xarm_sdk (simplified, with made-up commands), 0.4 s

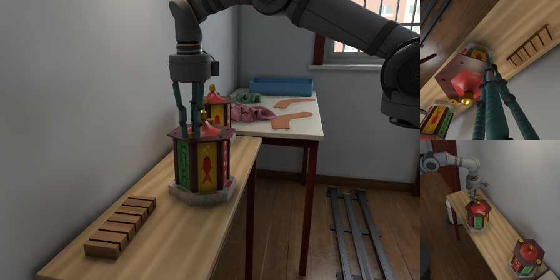R 666 -181 967, 0 0 -100, -2 100 0, 23. Base. Camera 396 595 1214, 26 -91 -31, -96 -27 -1
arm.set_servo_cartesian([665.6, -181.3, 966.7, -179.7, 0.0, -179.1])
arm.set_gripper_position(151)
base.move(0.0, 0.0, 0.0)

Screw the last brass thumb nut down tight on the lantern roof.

arm.set_servo_cartesian([664.1, -181.8, 967.2, -179.7, 0.0, -185.0])
arm.set_gripper_position(232)
base.move(0.0, 0.1, 0.0)
